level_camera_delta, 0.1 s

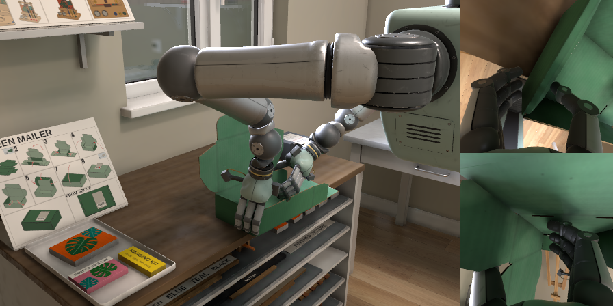R 129 563 1277, -74 57 -35, 53 18 -83, 50, tips 0 -38 145, 23 26 145, 0 30 146, -23 30 147. L 54 565 1063, -12 97 21, 35 -15 92, 47, tips 0 33 144, 23 -31 146, 0 -32 146, -23 -32 146. Base. Camera 1382, 0 34 94, 100 1 0

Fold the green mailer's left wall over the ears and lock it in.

R502510502501501499498t500503500i500502502m500500500r500500500 L498506502500518511494t500496500i500501500m500502500r500503500 B500500500
